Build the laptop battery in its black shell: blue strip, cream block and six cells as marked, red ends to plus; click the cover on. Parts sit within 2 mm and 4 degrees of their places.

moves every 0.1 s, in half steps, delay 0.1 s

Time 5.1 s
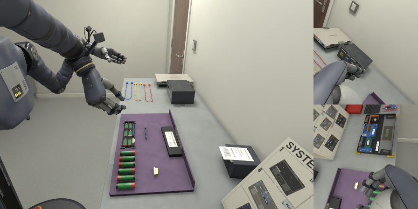C527 R470573391555568549503557418021t515529625i524565625m506565625r490540566l479539560e433496320 L446563510574541447445493417096t515512623i521394624m504394625r487393622l472396602e351609516

R426546602557510560500e529524516
R425528611558516561500e531528516
R430510616562522562500e531530516
R442492617564528562500e533532517
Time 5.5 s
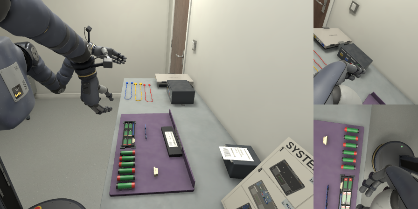C527 R456582412535562570471578445021t515529625i524565625m506565625r490540566l479539560e438499323 L446563510574541447445493417096t515512623i521394624m504394625r487393622l472396602e351609516

R459474615565534560500e533536515
R480460608563542560500e531538514
R505452600561550559500e531542516
R528450590557556558500e533544517
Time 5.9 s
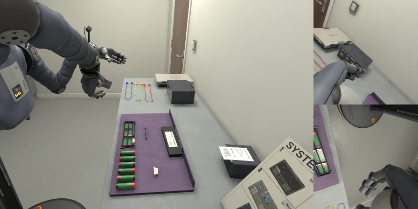C527 R447575440535537586425567502021t515529625i524565625m506565625r490540566l479539560e446507329 L446563510574541447445493417096t515512623i521394624m504394625r487393622l472396602e351609516

R550454577553560557500
R569464561549566558500
R581478546542570561500e528552520
R589494532537574565500e530560520
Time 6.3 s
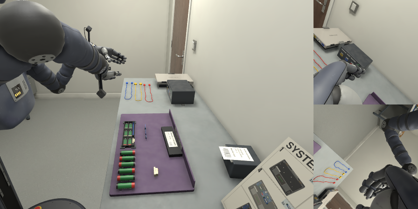C527 R460566455561526575421521558021t515529625i524565625m506565625r490540566l479539560e452516334 L446563510574541447445493417096t515512623i521394624m504394625r487393622l472396602e351609516

R591516516532576568500e529564522
R584536503527576569500e527564524
R570554492521574570500e523566525
R556568482513572568500e519564524
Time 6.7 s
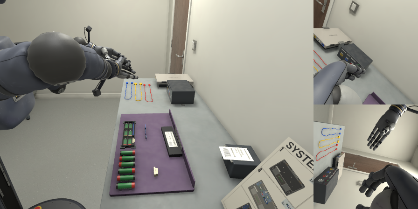C527 R477570457576545547459478588021t515529625i524565625m506565625r490540566l479539560e457526338 L446563510574541447445493417096t515512623i521394624m504394625r487393622l472396602e351609516

R543578472508568564500e515562521
R526584465503562559500e512558518
R510584463498556555500e509556521
R497580464495550550500e506546518
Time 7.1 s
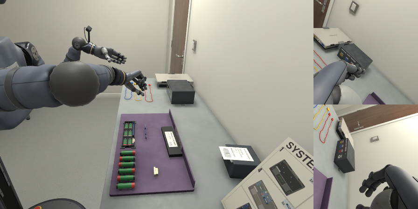C527 R486590449559580512526467591021t515529625i524565625m506565625r490540566l479539560e460542343 L446563510574541447445493417096t515512623i521394624m504394625r487393622l472396602e350609516

R488572466493546544500e504544518
R481564468492538539500e502540517
R479552472491532533500e501530511
R478544474491526527500e500526506
